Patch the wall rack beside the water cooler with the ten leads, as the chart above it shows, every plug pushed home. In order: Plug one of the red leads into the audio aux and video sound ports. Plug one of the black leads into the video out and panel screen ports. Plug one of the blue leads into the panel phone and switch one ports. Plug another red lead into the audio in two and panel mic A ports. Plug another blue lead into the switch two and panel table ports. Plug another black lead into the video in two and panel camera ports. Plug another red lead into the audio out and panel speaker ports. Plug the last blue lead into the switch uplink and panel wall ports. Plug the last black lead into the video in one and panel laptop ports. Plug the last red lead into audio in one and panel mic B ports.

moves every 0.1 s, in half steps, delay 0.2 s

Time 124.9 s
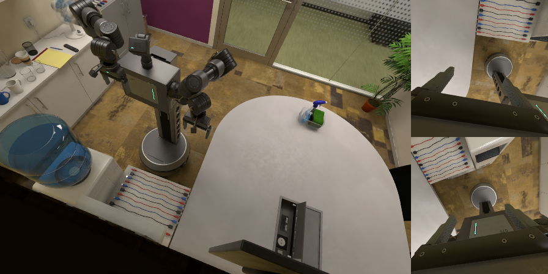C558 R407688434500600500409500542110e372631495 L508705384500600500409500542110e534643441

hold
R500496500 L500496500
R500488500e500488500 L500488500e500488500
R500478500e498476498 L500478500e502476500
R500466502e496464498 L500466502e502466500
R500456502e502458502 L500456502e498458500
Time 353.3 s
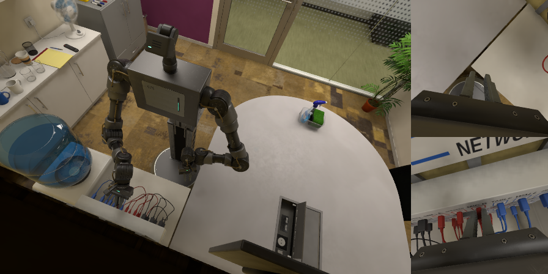C558 R413769306479579443406500534011e389751400 L501809357504592462402497482021e575749367

R501500502
hold
hold
R501500502500500500510
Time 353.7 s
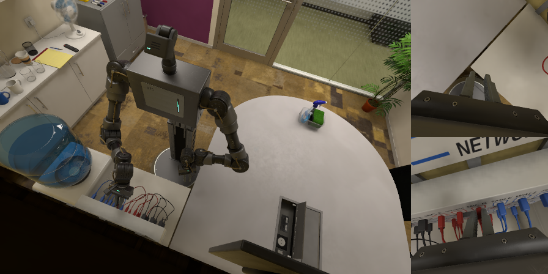C558 R413769306479578442406500534011e387751400 L501809356505593462402498482021e575749366

hold
hold
hold
R501498502
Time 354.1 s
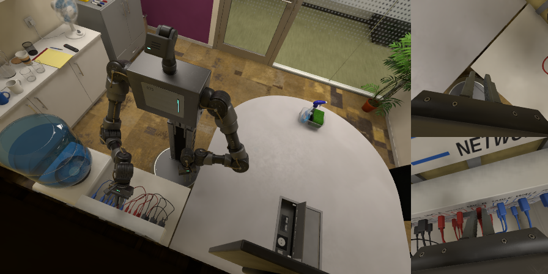C558 R413769306479578442406500534019e386751401 L501809356505593462402498482021e575749367

R504486511
R509472524
R515466543497500499500
R521468558497498497500
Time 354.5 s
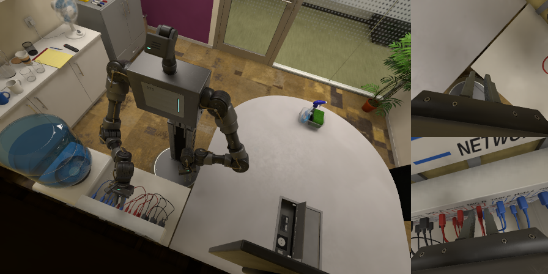C558 R414767308479578442406500534021e386751401 L501809356505593462402498482021e575749367

R524470574497496492500
R527474588499498490500
R524492598500502487500e462506535
R519510601504504486500e460508544
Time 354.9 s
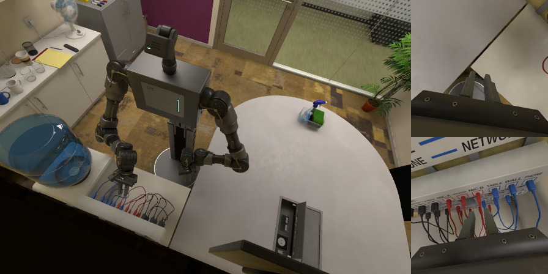C558 R418760321483578440405504532021e380751404 L501809356505593462402498482021e575749367

R511528602507508483500
R508538601508510482500
R504548600509512484500
R498552596510514486500
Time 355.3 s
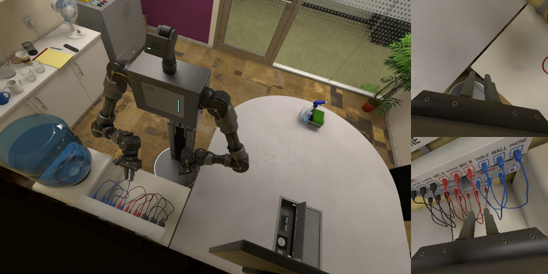C558 R422763342489581442408513536021e372753413 L501809356505593462402498482021e575749367

R485562584511520490500
R474574569513526493500
R463580558514530497500
R455582552517532500539e476496540 L499500498500500500539
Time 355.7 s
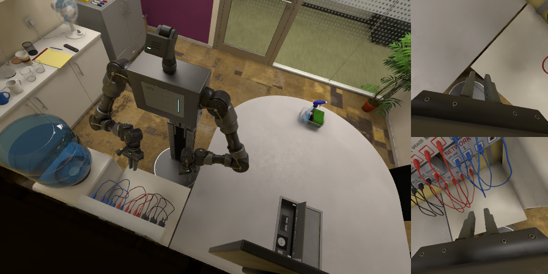C558 R420775361490585449414519548021e365754427 L501809356505593462402498482021e575749367

R454580557516528503500
R455574565515522505500
R456568573515518505500
R457564577515516507500
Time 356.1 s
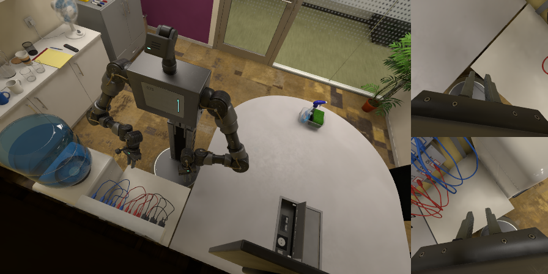C558 R411792372479590461426512567035e360753435 L501809356505593462402498482029e575749367

R463556568513514506500
R470548558510512505500
R476538545508510504500
R484528531507506502500
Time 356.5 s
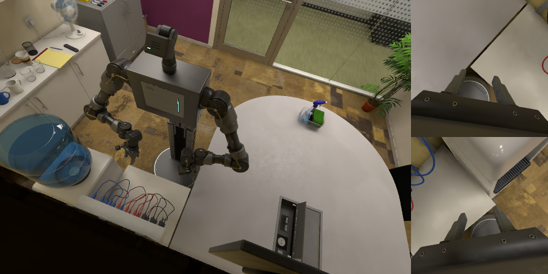C558 R403804387472592473434502575060e354751444 L501809356505593462402498482060e575749367

R491514516
hold
hold
hold
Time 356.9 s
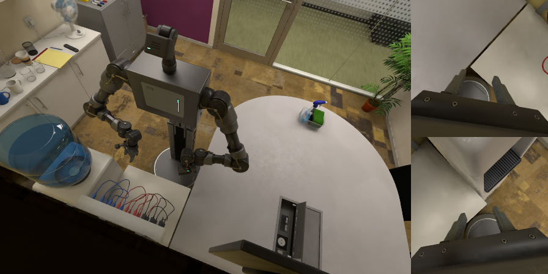C558 R400809393470593477437498578060e353750449 L501809356505593462402498482060e575749367

hold
hold
hold
hold
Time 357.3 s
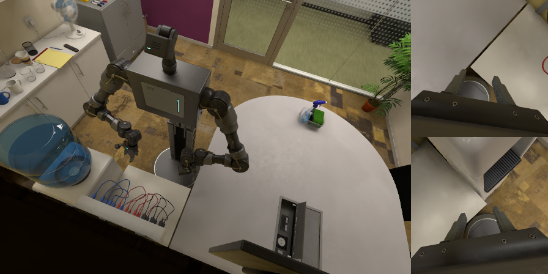C558 R400809393470593477437498578060e353750449 L501809356505593462402498482060e575749367

hold
hold
hold
hold
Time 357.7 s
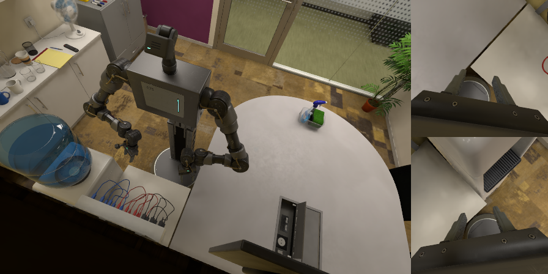C558 R400809393470593477437498578060e353750449 L501809356505593462402498482060e575749367

done
